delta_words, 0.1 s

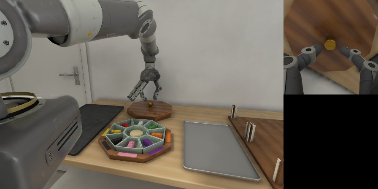R 45 273 913, 0 100 0, -92 0 -39, 42, tips 0 -34 176, 30 124 157, 0 32 179, -30 122 159. Base. Camera 1193, -1 27 96, 100 2 0

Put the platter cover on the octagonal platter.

R down 4 away 1 open 1t500500500i500500500m500500500r500503498 B500500500
